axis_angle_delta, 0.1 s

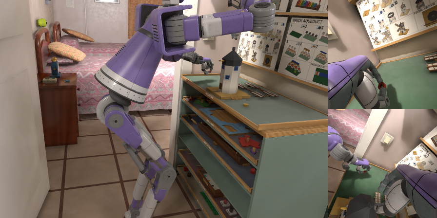R 484 58 1129, 2 2 -100, 36 93 2, 28, tips 15 25 124, 23 68 125, 6 68 126, -10 40 66. L 505 332 872, 46 -1 -89, -78 -48 -40, 4, tips 18 -32 106, 18 -60 108, 7 -44 67, -10 -41 59. Base. Camera -307 -1200 1235, 30 89 -35, 95 -30 5

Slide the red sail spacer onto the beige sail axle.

right position: 0.0 0.0 0.0; rotation: -0.38 -0.90 -0.22 0.1; gripper: 2.8; thumb: 0.0 0.0 0.0; index: 0.0 0.0 0.0; middle: 0.0 0.0 0.0; ring: -0.1 0.0 0.0
left position: -1.6 -5.2 1.6; rotation: -0.01 -1.00 0.00 11.6; gripper: 0.1; thumb: 0.0 -0.2 -0.1; index: 0.1 0.4 -0.2; middle: 0.0 -0.1 -0.2; ring: 0.0 0.0 0.0
base: 0.0 0.0 0.0
